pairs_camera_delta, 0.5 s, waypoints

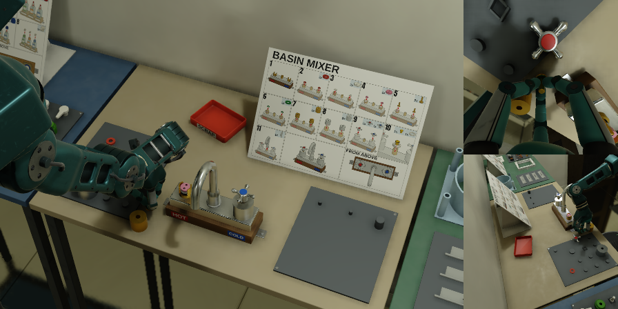R -206 116 1749, 0 69 73, 99 10 -9, 4, tips 0 -9 151, 11 6 151, -8 5 152. Base. Camera 1383, 0 -68 -73

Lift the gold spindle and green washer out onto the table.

position x=+0 y=+1 z=+1 rotation rx=+0.1 ry=+0.2 rz=+0.2 grip=-4 thumb thumb_x=+0 thumb_y=+0 thumb_z=+0 | base forward=+0 left=+0 turn_left=+0.0
